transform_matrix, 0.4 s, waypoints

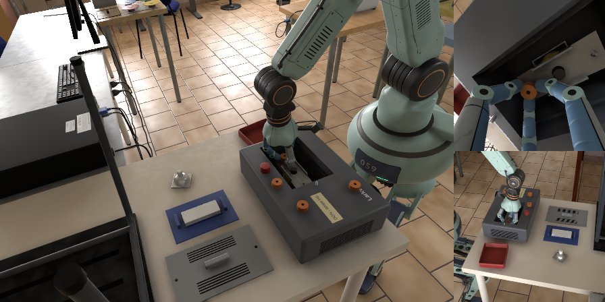R 310 -152 76, -21 -2 -98, 97 10 -21, 21, tips 0 -19 147, 16 9 147, -15 9 147. Base. Camera 825 254 664, -46 -60 -65, -74 67 -9
matrix: -0.103 0.973 -0.209 0.310 0.995 0.100 -0.023 -0.152 -0.001 -0.210 -0.978 0.076; gripper: 0.021; thumb: 0.000 -0.019 0.147; index: 0.016 0.009 0.147; middle: -0.015 0.009 0.147
base: 0.000 0.000 0.000

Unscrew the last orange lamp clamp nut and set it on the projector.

matrix: -0.706 0.693 -0.147 0.309 0.708 0.690 -0.149 -0.151 -0.001 -0.209 -0.978 0.076; gripper: 0.006; thumb: 0.000 -0.009 0.143; index: 0.007 0.004 0.142; middle: -0.005 0.004 0.142
base: 0.000 0.000 0.001
